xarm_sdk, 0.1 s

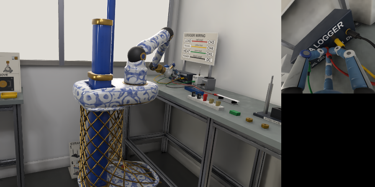R 605 301 892, 93 -14 -35, -38 -36 -85, 8, tips 0 -11 145, 10 5 143, -10 8 145. Base. Camera -555 -1274 1190, 45 86 -23, 89 -44 7
arm.set_servo_cartesian([604.8, 301.1, 892.4, -112.3, -22.9, -89.7])
arm.set_gripper_position(46)
arm.move_thumb(0.0, -11.4, 144.5)
arm.move_index(9.8, 4.6, 143.3)
arm.move_middle(-10.3, 8.5, 145.1)
base.move(0.0, 0.0, 0.0)

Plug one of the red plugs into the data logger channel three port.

arm.set_servo_cartesian([603.6, 299.6, 891.1, -112.4, -22.8, -89.8])
arm.set_gripper_position(103)
arm.move_thumb(0.0, 10.7, 130.8)
arm.move_index(-16.5, -9.3, 122.9)
arm.move_middle(17.5, -10.4, 122.1)
base.move(0.3, 0.1, 0.0)
